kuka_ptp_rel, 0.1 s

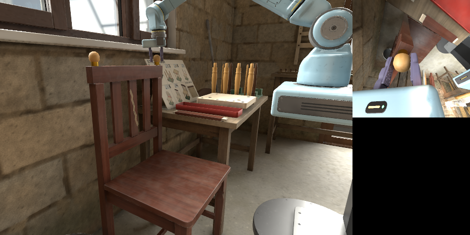R joints -2 52 3 65 -28 77 -145, 700 29 905, -4 -6 -100, -76 -65 7, 36. Torso joints 483. Camera 115 872 892, 49 -83 -25, -86 -51 1

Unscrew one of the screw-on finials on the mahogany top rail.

PTP_REL {A1 -0.14, A2 -0.12, A3 -0.47, A4 0.19, A5 0.70, A6 0.12, A7 2.15}
GRIP(41.8)
